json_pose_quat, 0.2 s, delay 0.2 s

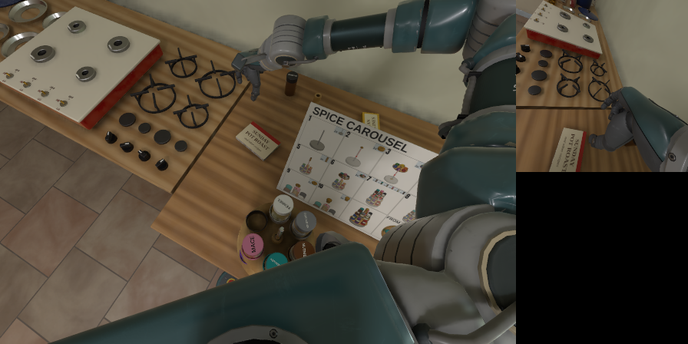R 583 -135 220, -3 13 -99, 96 27 1, 37, tips 15 11 124, 15 82 125, 6 43 74, -10 40 66, -21 39 59. Base. Head -17 66. Camera 111 -22 731, 39 -12 -91, -30 -95 0
{"arm": {"position": [0.583, -0.135, 0.220], "rotation": [0.052, -0.604, -0.794, -0.044], "gripper": 0.037, "thumb": [0.015, 0.011, 0.124], "index": [0.015, 0.082, 0.125], "middle": [0.006, 0.043, 0.074], "ring": [-0.010, 0.040, 0.066], "little": [-0.021, 0.039, 0.059]}, "base": [0.000, 0.000, 0.000], "head": [-0.302, 1.149]}

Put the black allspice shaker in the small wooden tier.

{"arm": {"position": [0.636, -0.219, 0.183], "rotation": [0.055, -0.718, -0.691, -0.063], "thumb": [0.015, 0.012, 0.124], "index": [0.015, 0.083, 0.125], "middle": [0.006, 0.044, 0.074]}, "head": [-0.299, 1.149]}
